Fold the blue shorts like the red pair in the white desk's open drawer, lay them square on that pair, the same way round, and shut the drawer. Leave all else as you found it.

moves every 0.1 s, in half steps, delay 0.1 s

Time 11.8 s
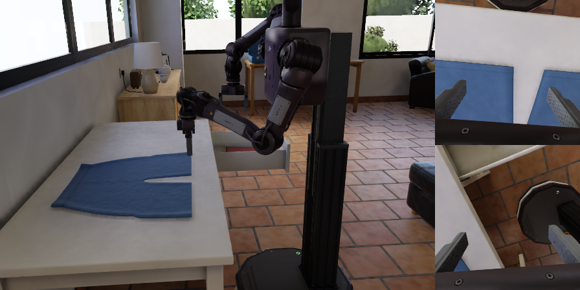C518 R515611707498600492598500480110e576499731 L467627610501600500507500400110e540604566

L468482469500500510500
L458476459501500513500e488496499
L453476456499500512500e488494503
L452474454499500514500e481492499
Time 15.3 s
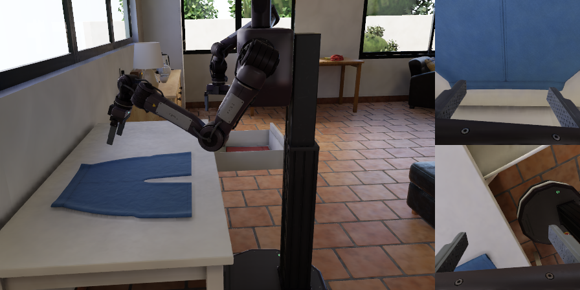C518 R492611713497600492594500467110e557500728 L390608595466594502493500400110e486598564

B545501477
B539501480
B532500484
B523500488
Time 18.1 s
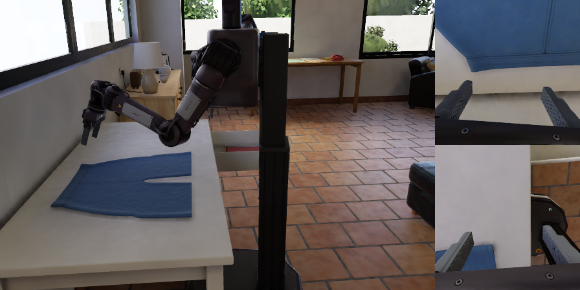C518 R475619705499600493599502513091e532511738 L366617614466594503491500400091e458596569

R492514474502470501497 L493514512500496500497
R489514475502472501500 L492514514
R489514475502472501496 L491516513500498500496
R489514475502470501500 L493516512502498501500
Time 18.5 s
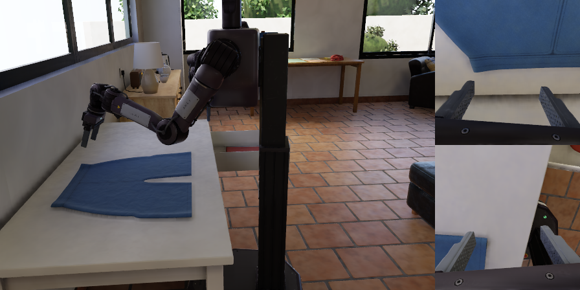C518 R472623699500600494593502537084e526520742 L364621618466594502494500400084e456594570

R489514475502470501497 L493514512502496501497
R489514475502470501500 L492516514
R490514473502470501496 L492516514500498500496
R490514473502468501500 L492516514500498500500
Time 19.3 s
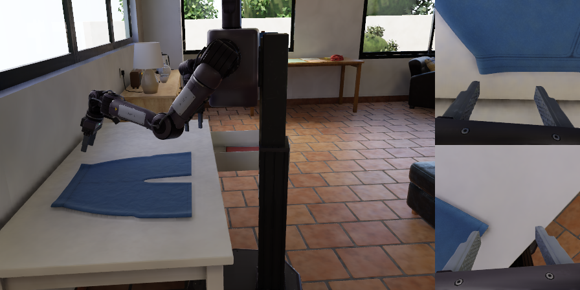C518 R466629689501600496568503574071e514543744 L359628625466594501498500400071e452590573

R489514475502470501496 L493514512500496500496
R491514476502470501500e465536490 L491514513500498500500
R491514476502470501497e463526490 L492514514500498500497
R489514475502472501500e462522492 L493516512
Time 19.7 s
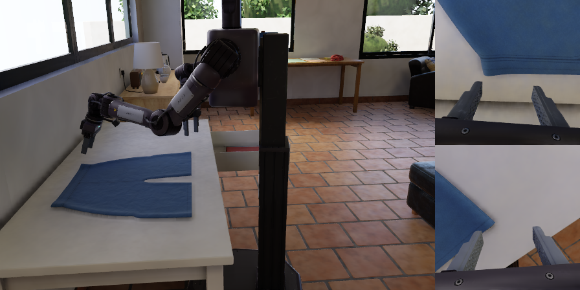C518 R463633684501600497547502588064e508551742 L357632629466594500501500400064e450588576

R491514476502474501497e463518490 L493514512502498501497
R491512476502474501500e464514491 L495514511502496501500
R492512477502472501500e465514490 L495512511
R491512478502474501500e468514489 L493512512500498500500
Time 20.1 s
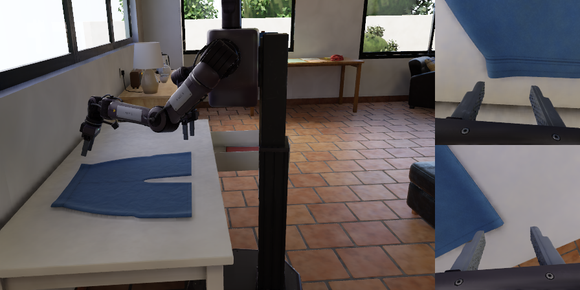C518 R461636679501600499530501595061e500555740 L355635631465594499502500400061e449585578

R491512478502476501495e469514488 L495512511500498500495
R491510478502476501500e469514488 L495510511500498500500
R494510478500476500500e470506490 L496512509500498500500
R493510480500478500500e472502491 L496508509
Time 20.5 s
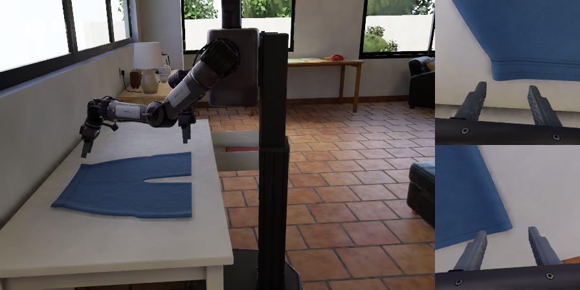C518 R459639675501600499511501599056e494557738 L354638634466594499504500400056e447582582

R491510481502480501496e472502491 L495510506500498500496
R493508482502480501500e472498491 L495508506
R495506484502482501500e473496493 L497506508502498501500
R497504490e484496495 L500504503
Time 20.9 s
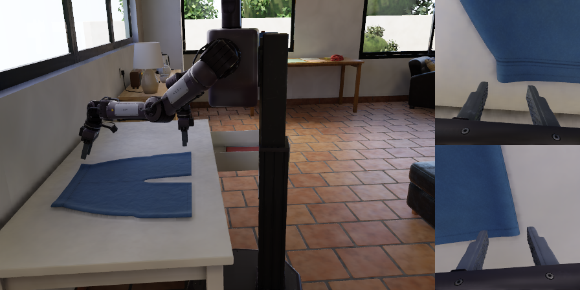C518 R457641672500600500496500600052e488557736 L352641636466594498505500400052e445578585

R501500496500498500500
hold
hold
hold
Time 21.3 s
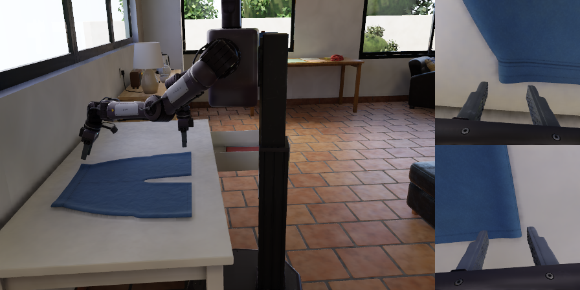C518 R457641671500600500495500600052e487557736 L352641637465594499506500400052e445578585

hold
R501506498 L502504497
R501514498e496498499 L502510497
R501518498e493496500 L505514496
R501520498e496500499 L506516495498500499500
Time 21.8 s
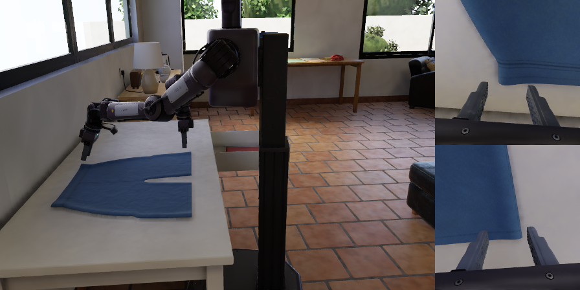C518 R457643671500600500496500600052e486556735 L352643636465594499506500400052e445578585

R501520498e498504499 L508518493
R502520497e498504499 L505516496
R502518497 L508516496
R501514498 L505512496
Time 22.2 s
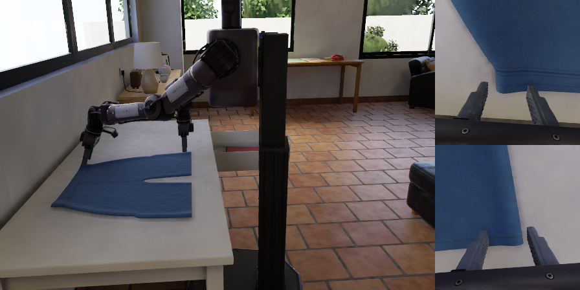C518 R457648671500600500495500600052e486557735 L353647636466594498506499400052e445577586

R501508498
hold
hold
hold
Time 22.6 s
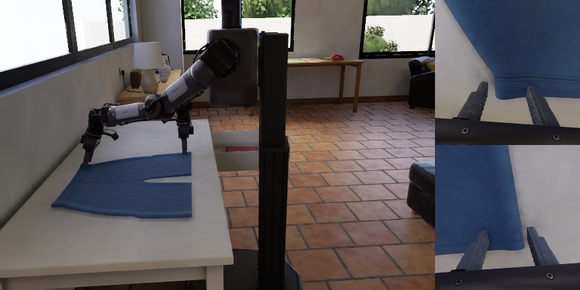C518 R457650671500600500495500600052e486558735 L353649636466594498506500400052e445577586

hold
L505498496
L504500495
R502502497 L502502497
R502504497 L501502498
R501504498 L502502497
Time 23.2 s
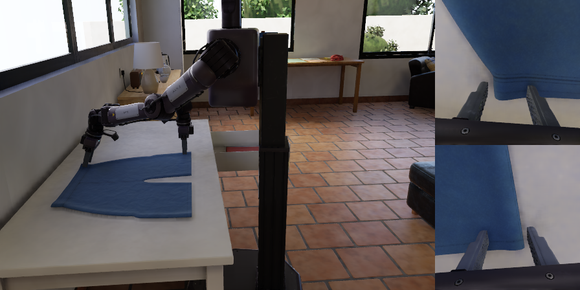C518 R457650671500600500495500600052e486558735 L353650636466594498505500400052e445576587

R501504498 L501500496
R501504498 L501502496
R501504498 L502502497
R501504498 L504504498
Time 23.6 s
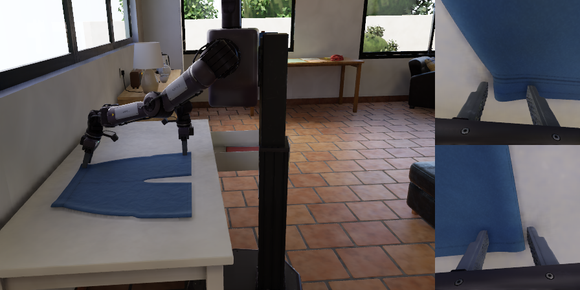C518 R457651671500600500495500600052e486559735 L352651636466594498506500400052e444575588

R501504498 L502502497
R501504498 L502500497
R502504497 L502502497
R504504498 L502504494
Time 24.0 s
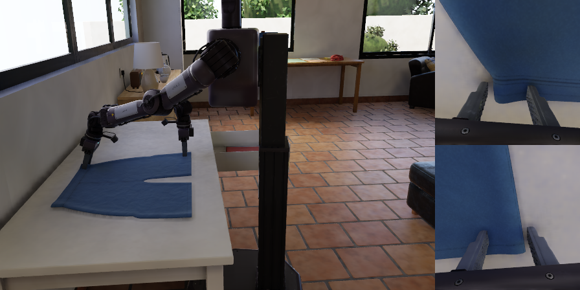C518 R457653671500600500495500600052e486559734 L352652636466594498505500400052e443572590

R503504500 L502502494
R501504498
hold
hold
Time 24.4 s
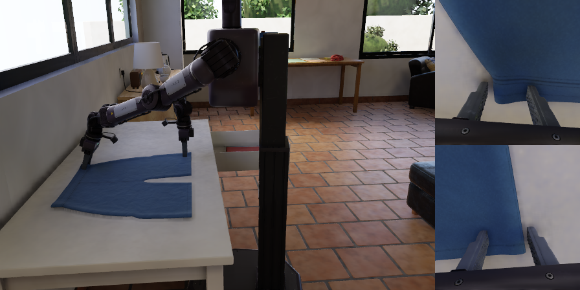C518 R457653671500600500495500600052e486559734 L352652636466594497506499400052e442569591

R503504500500498500496 L504502495500498500496
hold
R503502500
L506500495
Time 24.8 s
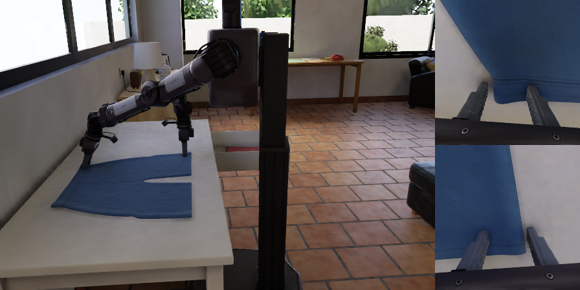C518 R457653671500600499495501600048e487559735 L351652636466594496507499400049e441566593

R502504501503500500494 L505500496503502500496
R503502500 L505502494
R502502497503500500497 L506502492502500501494
R502504497
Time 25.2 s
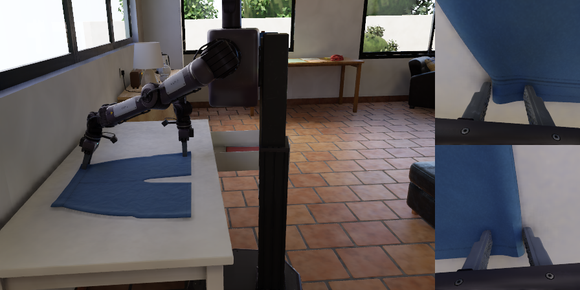C518 R457653671500600499495501600040e486559734 L351652636466594497506499400039e442570591

R504504495500500500495 L506502492502500501496
R502504494 L505502489
R504502495503500500497 L505504489501500498496
R503502492 L505504489
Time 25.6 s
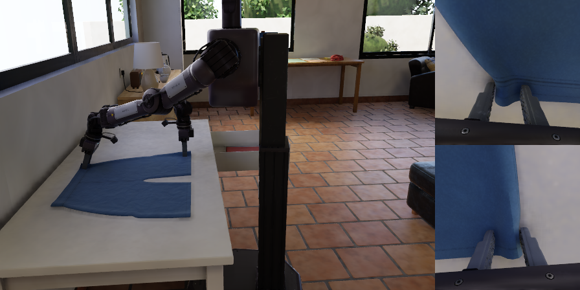C518 R457653670500600499495501600032e486560734 L352652635466594498506500400031e443573589

R502502494500500500495 L505504489500500500496
R502504494500500500500 L505504486
R504502495501500498496 L505504489500500500496
R502502494 L505504489
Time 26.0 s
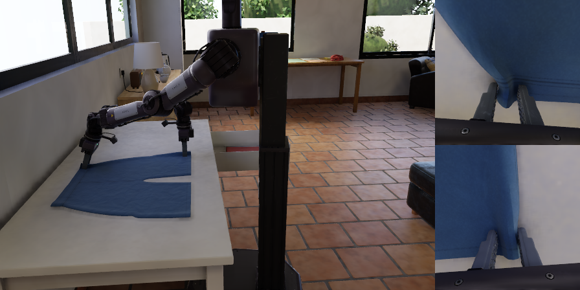C518 R457653669500600499495501600023e485560733 L352652634466594498506500400023e443574587

R502504494502500501496 L505504489500500500496
R503502492 L504504488
R505502494500500500496 L504506488500500500496
R504504495 L504504488
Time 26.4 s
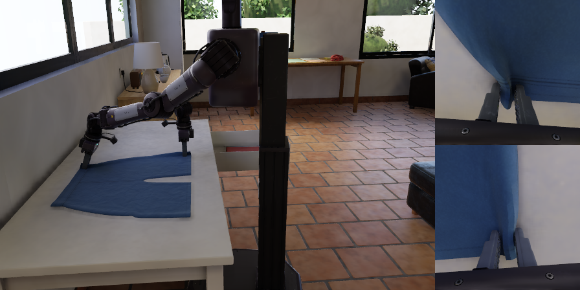C518 R457653668499600500495500600016e484561733 L352652633466594498506500400015e444576586

R502504494501500498495 L504504488500500500495
R503504492 L505504486
R503502492500500500493 L504506488501500498494
R503502492500500500493 L504506488
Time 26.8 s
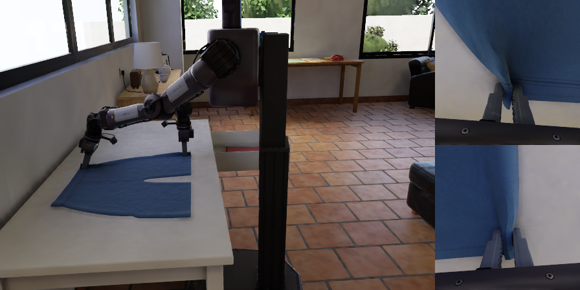C518 R457653667500600500495500600012e484561732 L352652632466594498506500400007e444577585

R503506492500500500494 L505504489
R502504491501500498494 L505504486
R503504490501500498495 L505506486
R503504492500500500500 L504506488498500499490
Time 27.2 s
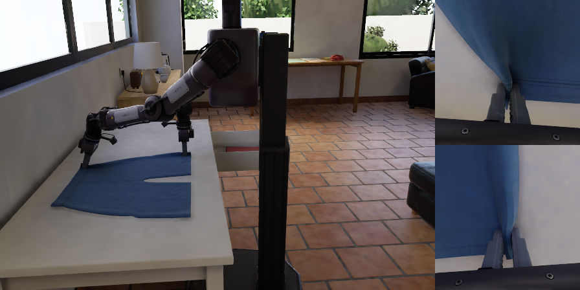C518 R457653666500600500495500600011e482562731 L352652631466594499506500400006e445579584

hold
hold
hold
hold
